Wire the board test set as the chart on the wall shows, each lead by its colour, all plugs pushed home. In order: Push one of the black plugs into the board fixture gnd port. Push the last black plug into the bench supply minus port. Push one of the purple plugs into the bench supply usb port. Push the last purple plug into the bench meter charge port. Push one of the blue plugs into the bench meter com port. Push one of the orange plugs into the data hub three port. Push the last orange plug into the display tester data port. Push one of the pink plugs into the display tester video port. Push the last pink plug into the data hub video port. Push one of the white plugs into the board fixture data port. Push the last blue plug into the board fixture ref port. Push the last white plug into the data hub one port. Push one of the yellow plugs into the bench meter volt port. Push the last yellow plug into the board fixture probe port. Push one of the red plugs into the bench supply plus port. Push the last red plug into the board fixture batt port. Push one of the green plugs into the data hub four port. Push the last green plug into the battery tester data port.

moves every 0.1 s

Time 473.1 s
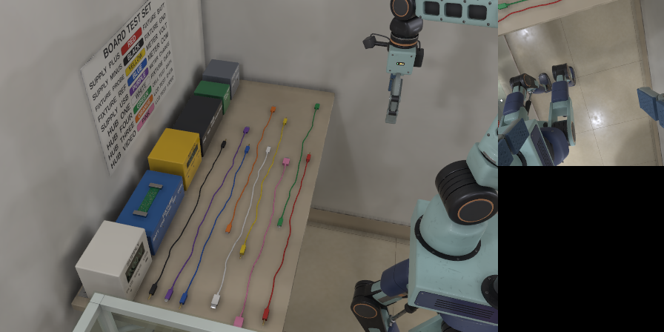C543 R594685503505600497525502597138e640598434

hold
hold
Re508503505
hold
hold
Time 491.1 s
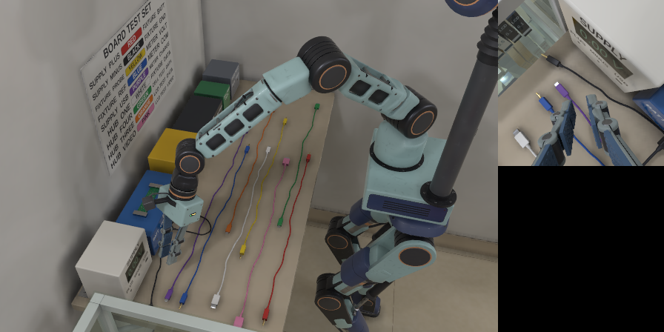C543 R450744426477594474424500565019e538632467

R491508472497472501500
R489509471497472501500
R488510471497474501500
R487510471498476501500
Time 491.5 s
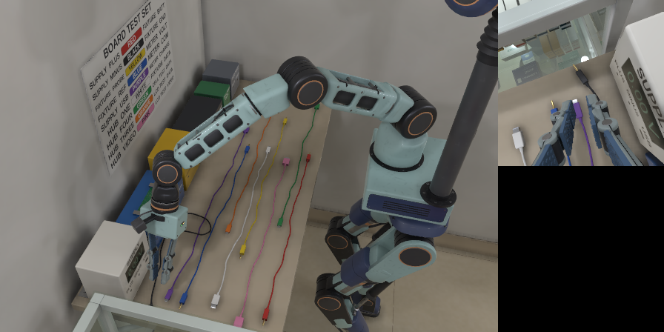C543 R446747414490592463404501529019e528647469

R489508474498481501500
R491507479498486500500
R495504488
R498502495499498501500
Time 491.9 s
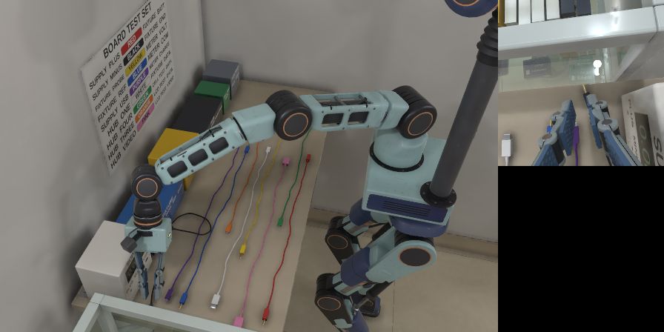C543 R442750405498592460400501508019e522665466

hold
R500499500
hold
R499501500
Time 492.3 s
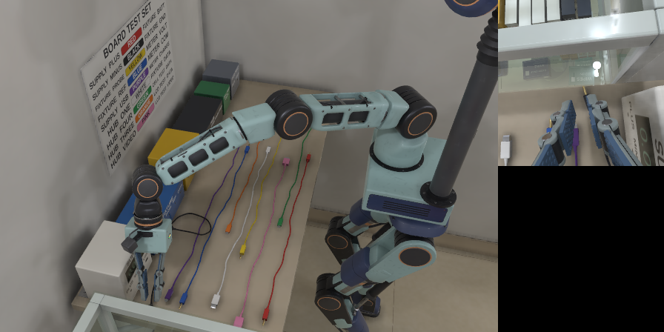C543 R442750405497592460400500507019e522664467

R497509500500501503500
R496519500500502506500
R497524501500502507500
R497524501500502506500
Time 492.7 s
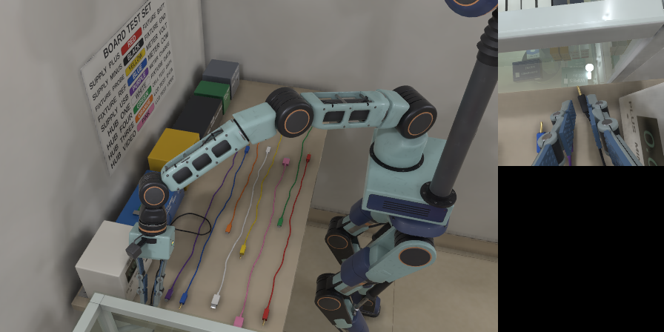C543 R441757405490591460401494509019e523662467

R498520501
R500514500
R500507500
hold
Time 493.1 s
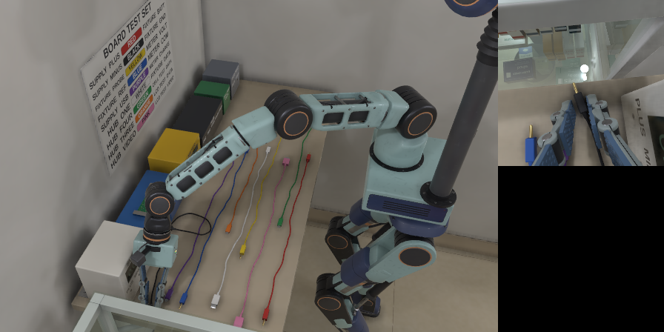C543 R441763405488591460401491511019e522664467

hold
R500501500501500501481
hold
R500500500500500500500
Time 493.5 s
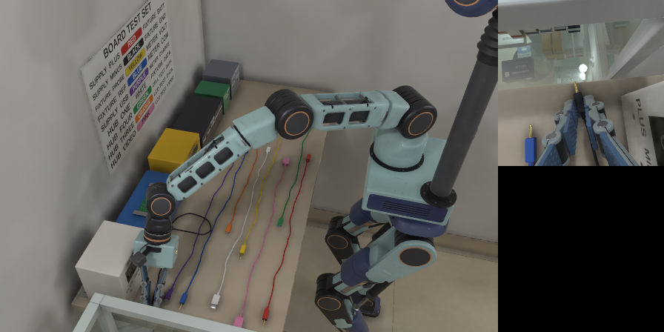C543 R441763405487591461401490510012e523663466

hold
hold
hold
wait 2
R501490500500504500500
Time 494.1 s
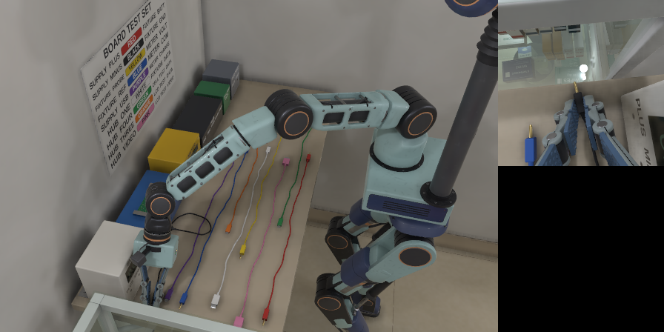C543 R441763405487591460401491511011e522663466

R502481499500508500500
R503479499500516499500
R503483500499524498500
R503486500499527498500
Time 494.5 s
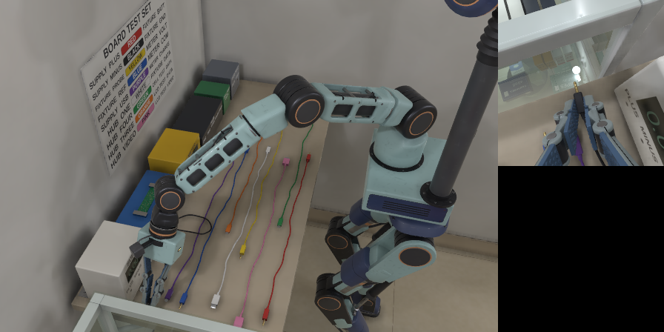C543 R442755405478591465408492539011e527653464

R503486502499528499500
R504488502499528499500e524481474
R504489503499529499500
R503490504499528499500
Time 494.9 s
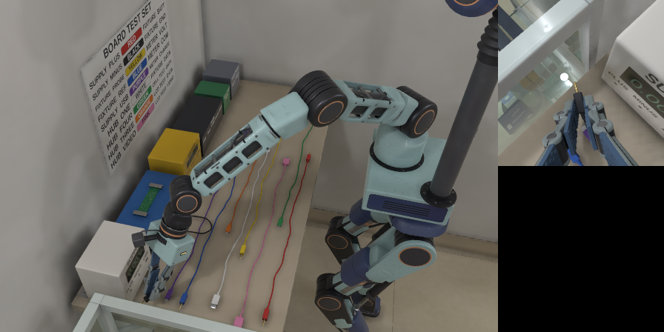C543 R443750406466591475432495574011e537644454

R503491505499528499500
R504493506499528499500
R504494506499528499500
R504496507499528499500
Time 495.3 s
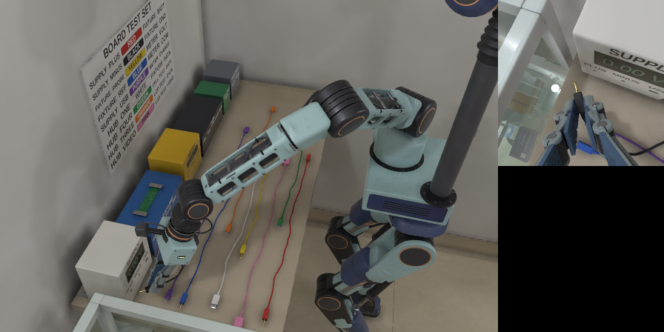C543 R445747409460591489468497595011e546643443

R503496508499529500500
R503497509499529500500
R504498511499528500500
R503502516499525501500
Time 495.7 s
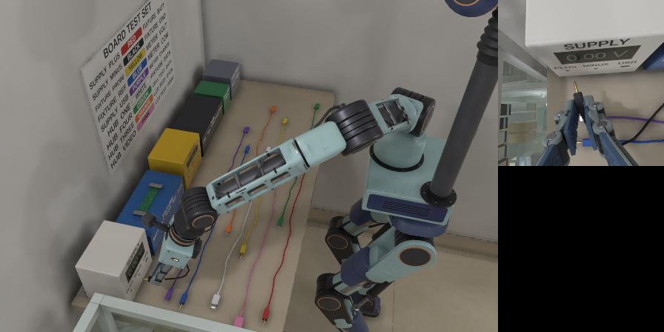C543 R446746414459591505511499599011e553648434

R502507518500520501500
R498518515500512500500
R493526509
R489521505
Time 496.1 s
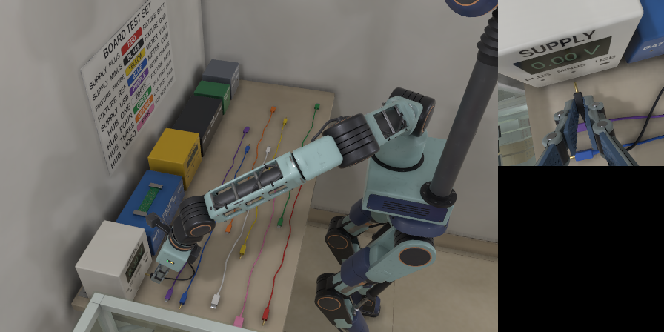C543 R445754420460591512525499597011e552654432

R488510504
R492502502
hold
hold
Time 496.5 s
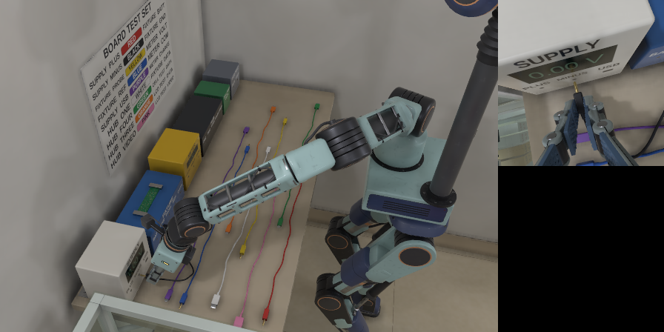C543 R442755420460591511525499597011e549657433

hold
R499500500
R496500501
R494500502
R493500502
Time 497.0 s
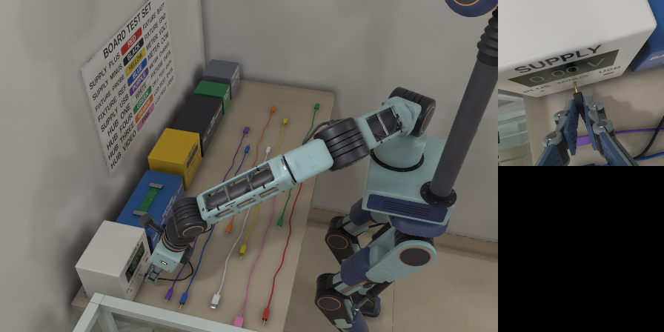C543 R441755421460591511525499597011e547658433

R493499501
R492499501
R492499502
R493499501
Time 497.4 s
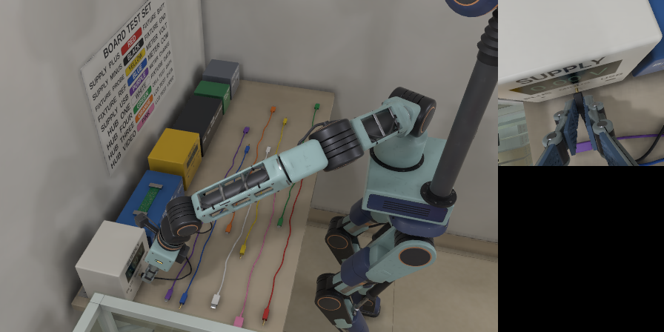C543 R438755421461591511525499597011e545660435

R494499501
R492499502
R491499502
R491499502
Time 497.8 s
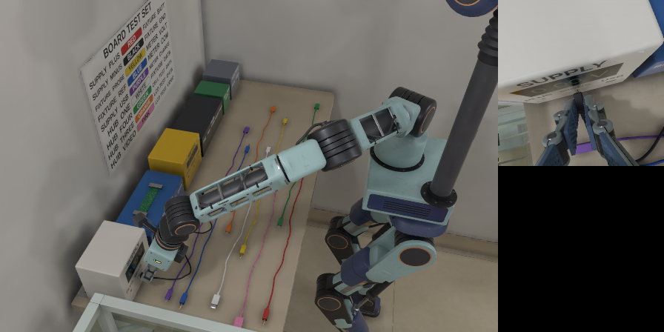C543 R438755421462592511525499597011e544661436

R491499502
R490499502
hold
hold
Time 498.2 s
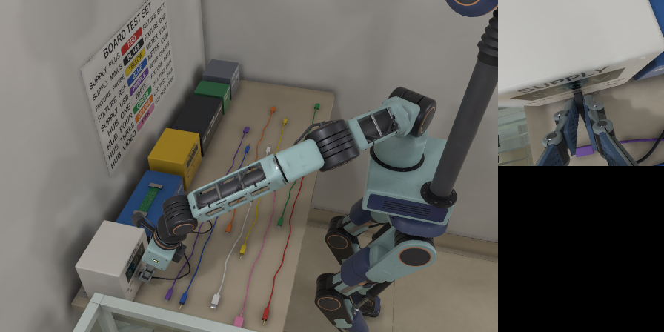C543 R437755421462592511525499597011e543661436

R496499501
R498499501500500502511
hold
R499500500
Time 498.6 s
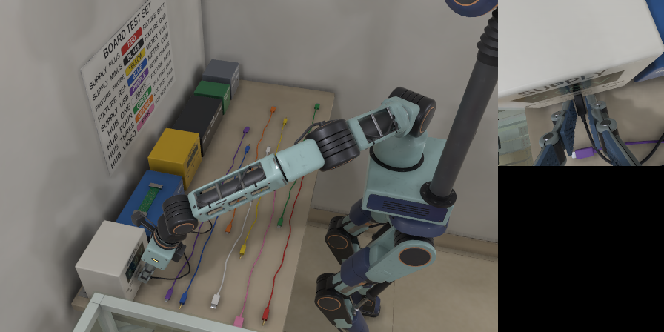C543 R436755422460591511526499597021e544661436

hold
R501498500
R504487501
R507475505500501500500
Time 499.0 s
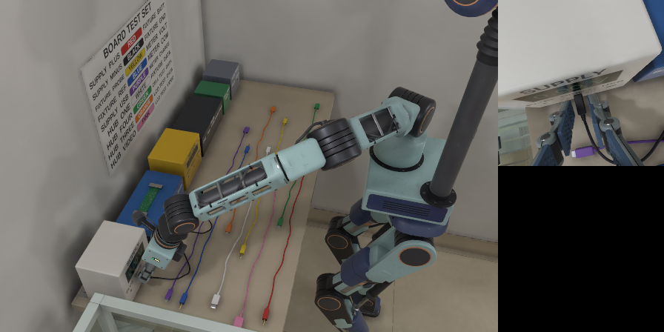C543 R436754422460591511525499597022e545659435

R514472520500504500500
R521476538500509499503
R524485550499512498500
R524493556499514498500
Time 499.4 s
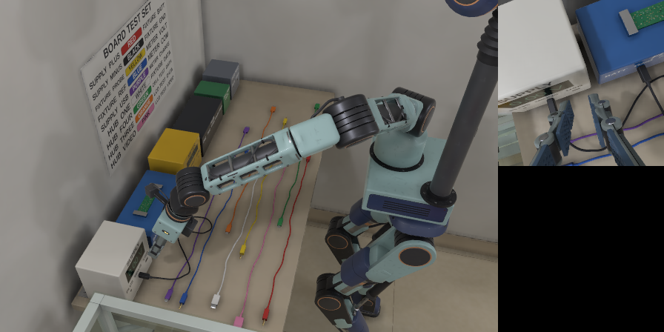C543 R443743433461591514534500594025e552644437

R524498559500516498500e509481506
R524499558500517498500e507486505
R524499557499518497500e504487507
R523498557499518497500
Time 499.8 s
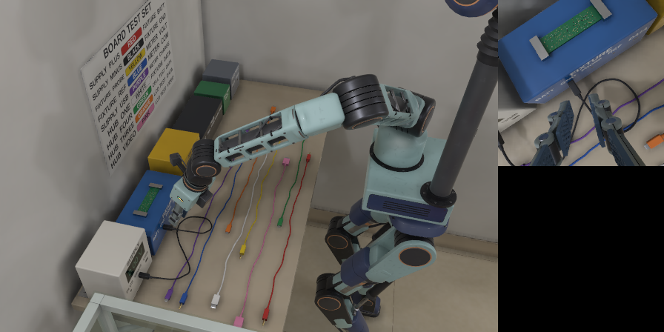C543 R454742458468592521555500584025e555636441

R522498557499519498500
R523499557499519498500
R523499558499520498500
R522499556499520498500
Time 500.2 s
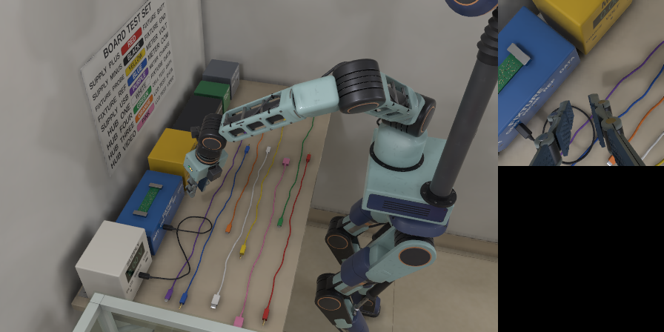C543 R465741486478594527578501562025e554631446

R522500558499520498500e490498513
R521502557498519498500e487500515
R521504557498519498500
R520504557498519499500
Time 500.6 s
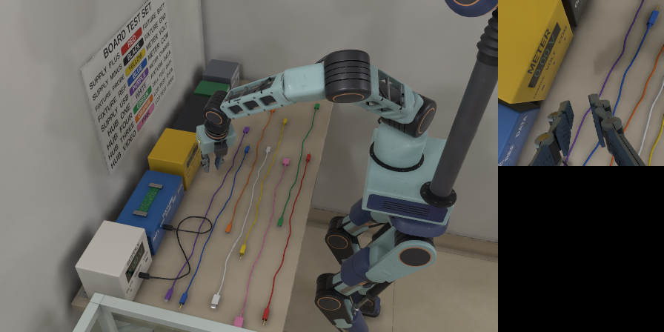C543 R475742511489595529593500537025e549630454

R520505557498519499500
R520506557498519499500
R520506557499518499500
R521506559499518500500e479509527
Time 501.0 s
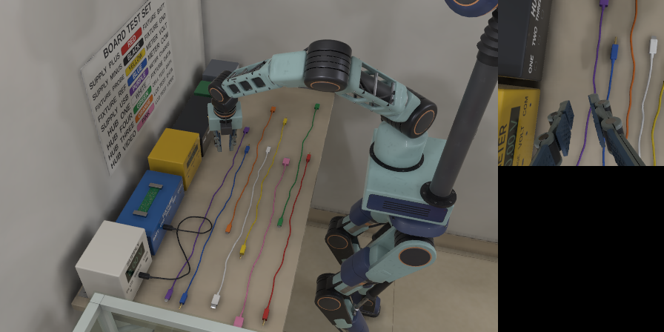C543 R483744536498596528600499509025e540631465

R520505558498517500500
R520505558498516500500
R521506558499515500500
R520506556499514500500
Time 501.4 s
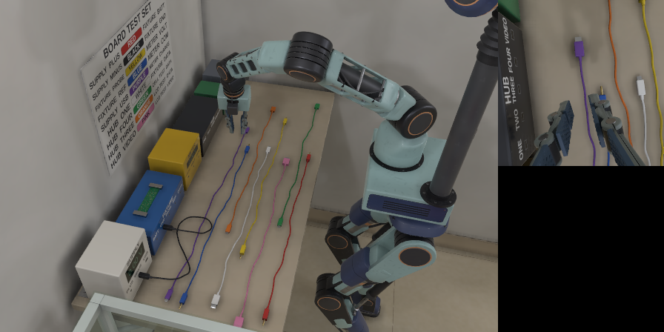C543 R492747561505597524599499484025e531635481

R519505552499512500500
R516504544500509500500e489511530
R512503534500507501500e492510522
R509502525500505501500e495507517
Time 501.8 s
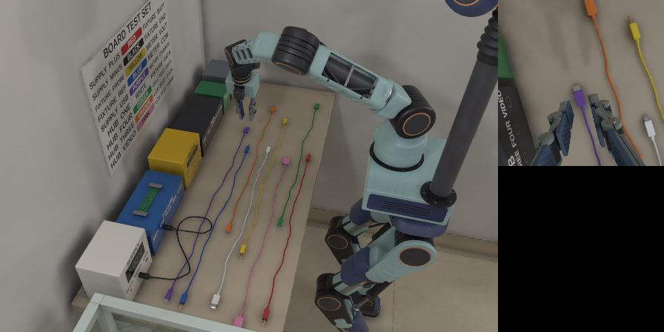C543 R499749580508597522595499469025e526639495

R505501514e498503509
Re500500502
hold
hold
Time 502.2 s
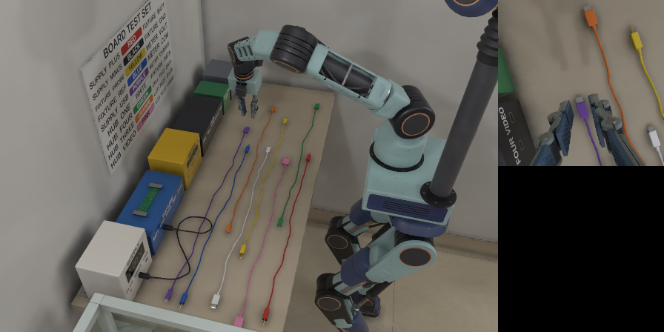C543 R500749584508597522595499468025e526640497

R497510495501499499500
R494520491500497499500
R493527489500496500500
R495527492500497501500
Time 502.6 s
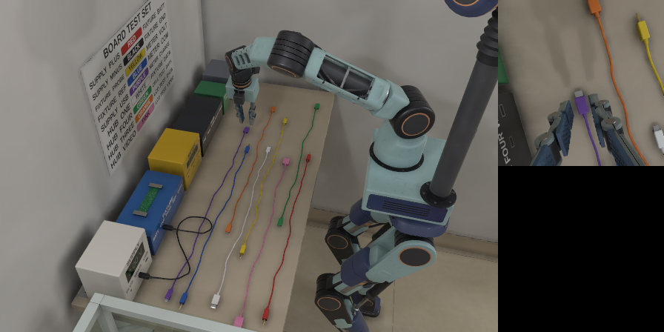C543 R498756581508597522596499471025e524643496

R497524494500498500500
R499516499
R500508500
hold
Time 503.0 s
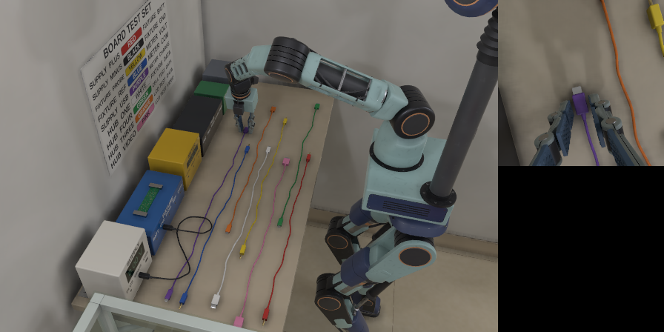C543 R498764580508597523596499472025e522647497

hold
hold
R500500500500500500475
hold
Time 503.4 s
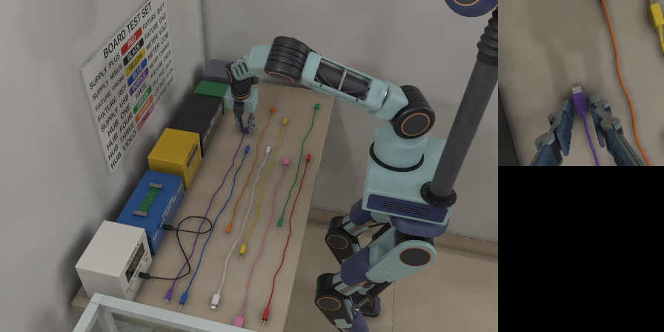C543 R498764579508597523596499472020e522646497

hold
hold
hold
hold
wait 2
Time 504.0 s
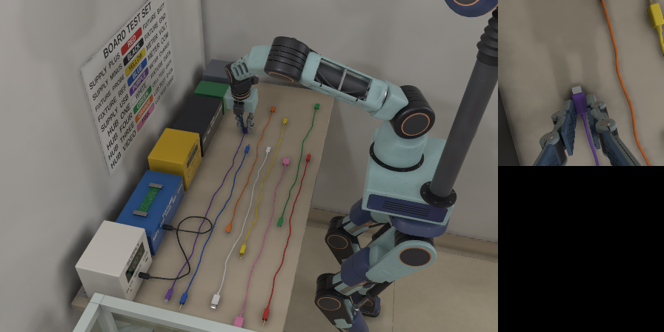C543 R498764579508597523596499472016e522647497

R500488500
R501474502
R509464508501501500500
R517460515503502499500
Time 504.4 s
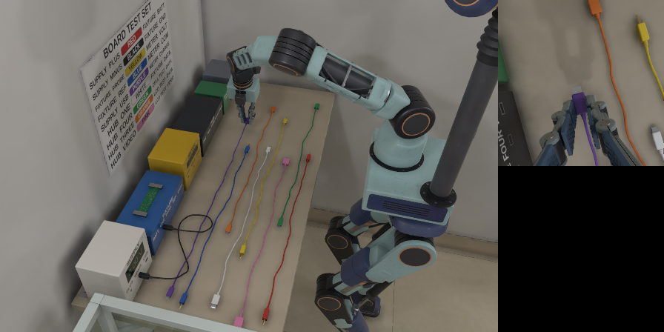C543 R500752582508597524596499472016e525641496

R527461524505504498500
R534465530506506497500e507489499
R538470534508506497500e504494501
R540474535509507497500e502497502
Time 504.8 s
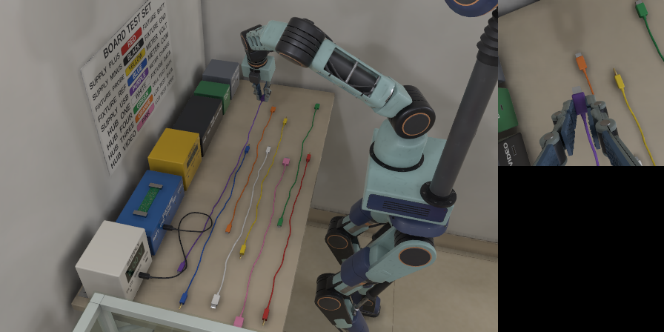C543 R513739593512594531594499465016e529635496

R541475536509508496500e500500503
R541476535509508495500e498502505
R543476532509507495500e498503504
R546477529509507495500
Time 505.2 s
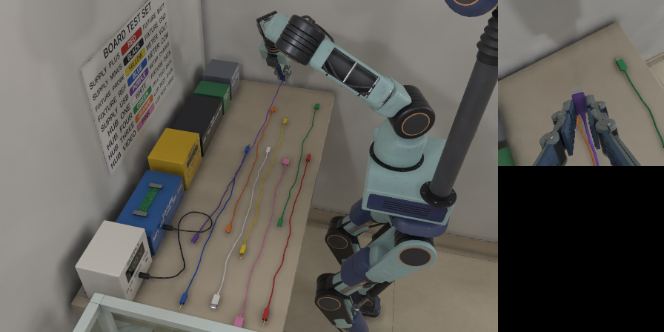C543 R533727610523588542589499454016e529634498

R549478526509508495500
R550480522508507495500
R551481518508506495500
R552482515507506495500
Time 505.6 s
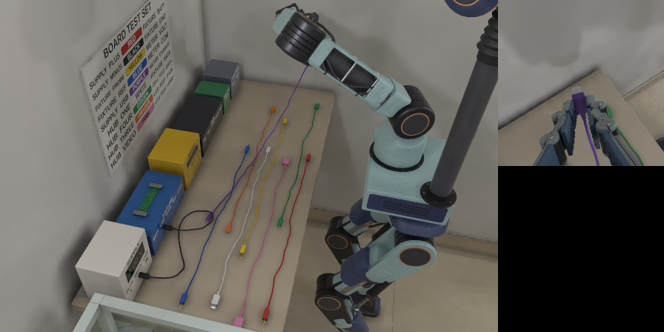C543 R555718619533581549584500445016e530634500

R547485511505505496500
R537491508504503497500
R516512502502499499500
R494535497500496500500
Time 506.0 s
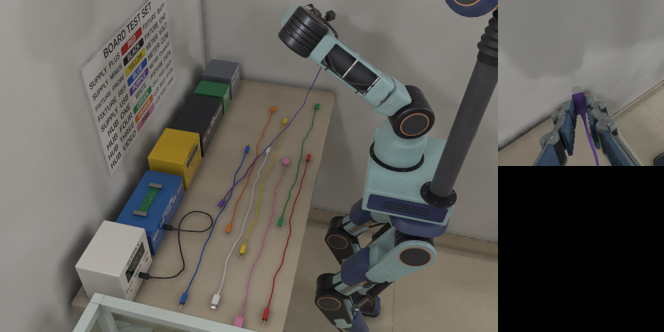C543 R567719621536578552582500443016e531632503

R479548493499493500500
R471551489498490501500
R464542485498489502500
R455533481497488502500
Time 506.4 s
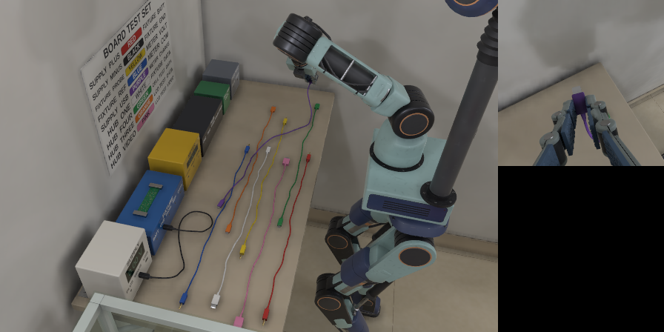C543 R554739616528579555590499456016e528636504

R447522478497488502500
R444512478497487502500
R445506477497487501500
R445505477497486501500e500500482
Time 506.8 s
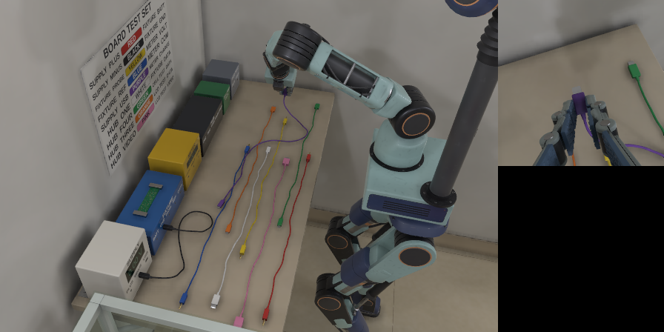C543 R530744606516582556597499474016e528637496

R445505474497486501500
R448504469496485501500
R455503461496485501500
R464501459497486501500
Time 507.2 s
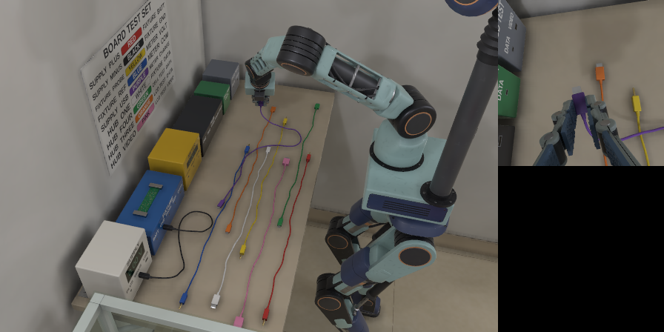C543 R509746591503584554600499496016e529635488

R479501473498491500500
R494501491
hold
hold
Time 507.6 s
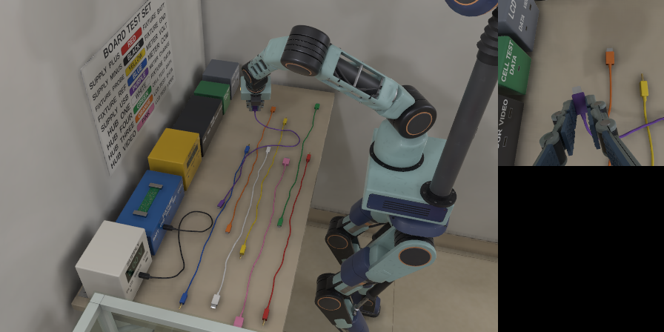C543 R506746587500585553600499501016e531633484

R491499477498494500500
R482499453497487500500
R478498442497485500500
R479500443496485499500
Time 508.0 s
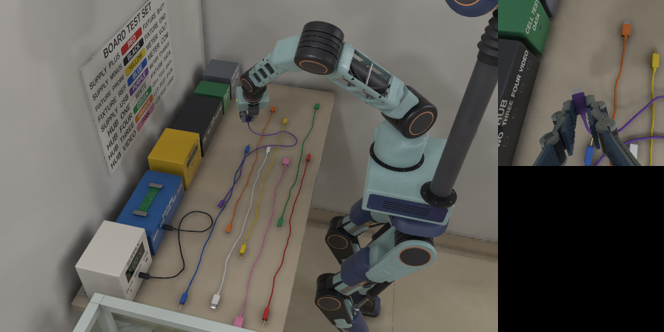C543 R499745568491587549598499519016e537628477

R479500445496484499500
R480499444496484499500
R480499444496484499500
R479500444496484498500
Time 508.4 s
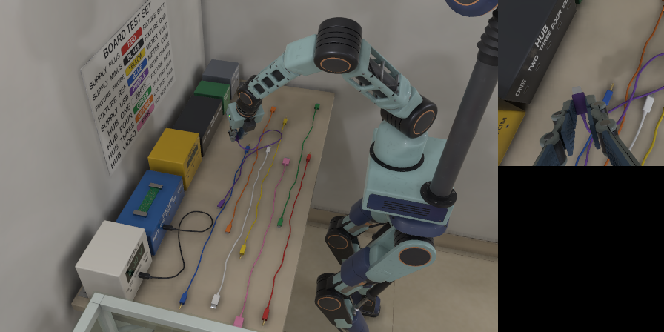C543 R490745543482590541591499542016e546622470

R479500444496485498500
R478499443496485498500
R478499444497484498500e512498486
R479499445497485498500e510500487
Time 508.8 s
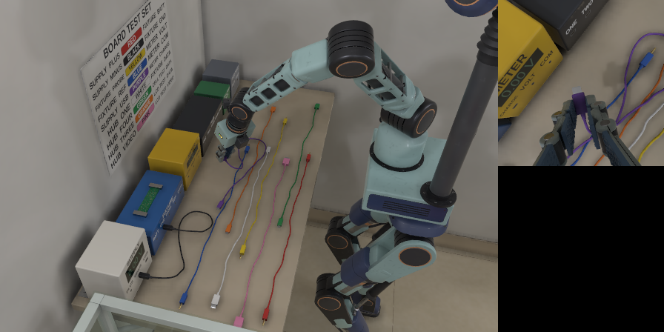C543 R482745522477592533580499560016e552621463

R479499443497485498500e508500489
R479499443497485498500e505501491
R479500445497485498500e502503491
R478499445497486498500
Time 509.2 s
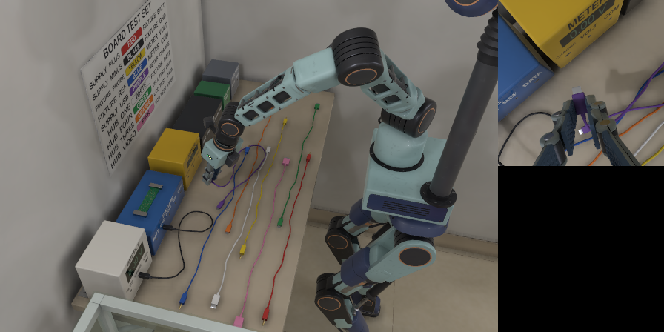C543 R472744495474594522563499578016e554622458

R478499443497486498500
R478499444498486498500
R478499444498487498500
R478499443498488498500
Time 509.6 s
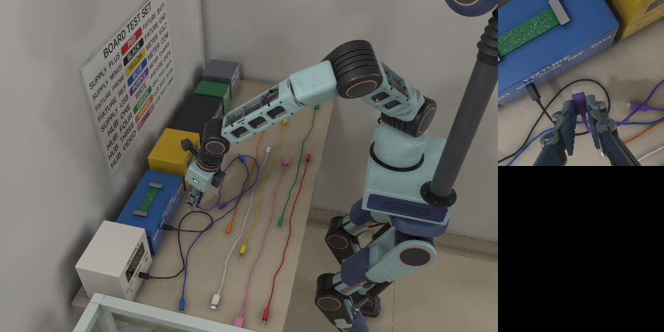C543 R462744470474595515546499589016e553626453

R478499444498488498500
R478499444498489498500
R478500444498490498500
R478502445499490499500e488527487
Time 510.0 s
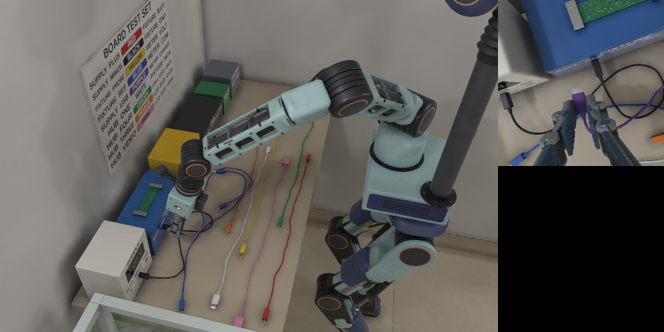C543 R453744445476597509531499595016e548635448

R479509451499492500500e487531487
R482517460499495500500
R484523479
R487525494
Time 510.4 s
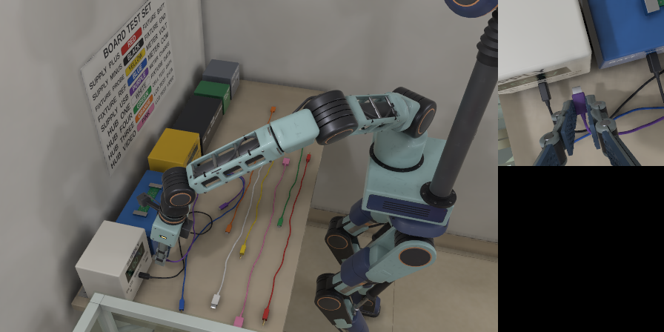C543 R446750431476597508525499597016e542649444

R489516503
R490506504
R493501502
hold
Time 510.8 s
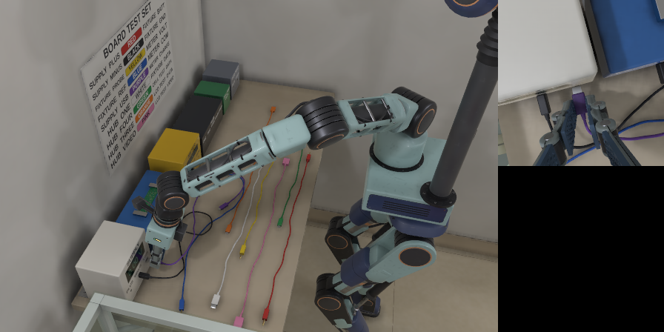C543 R442755432476597507525500597016e538654445

hold
hold
hold
hold
R497500501
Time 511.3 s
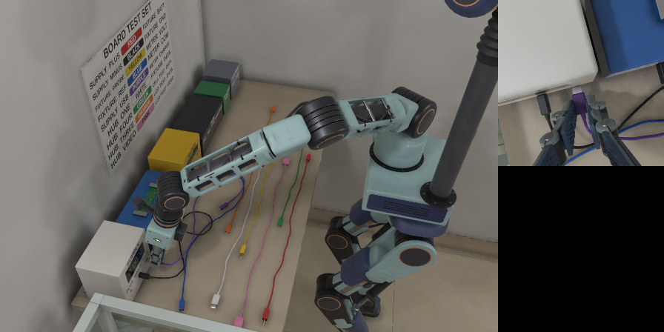C543 R442755432475597507525500597016e538653445

R495500502
R493500503
R493500503
R492500503
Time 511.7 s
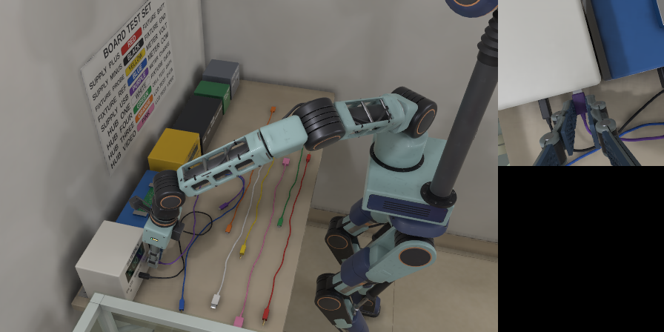C543 R440755433477597506525500597016e537655446

R492500503
R492500503
R491500503
R490500503
